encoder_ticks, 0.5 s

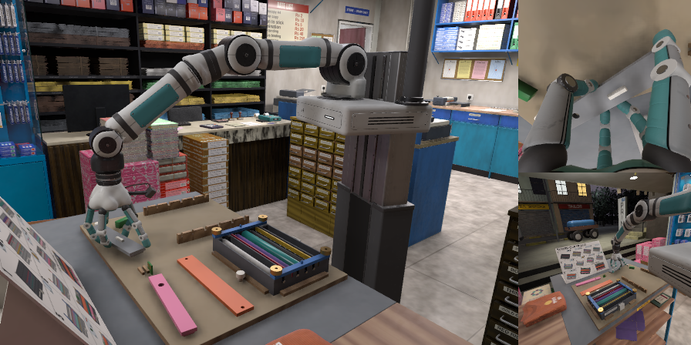R joints -9 81 45 0 53 -23, 758 111 45, 1 0 -100, 85 53 0, 43, tips 0 -30 146, 99 -32 140, 16 24 146, -17 24 146, -101 -32 139. Torso joints 886. Base. Camera 689 1080 485, -30 -91 -27, -95 31 2
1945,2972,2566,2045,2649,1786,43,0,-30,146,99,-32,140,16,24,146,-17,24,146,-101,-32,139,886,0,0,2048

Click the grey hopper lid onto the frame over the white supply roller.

1896,2756,2865,2049,2567,1871,28,0,-12,138,90,-30,145,9,10,139,-9,12,140,-90,-30,145,886,0,0,2048
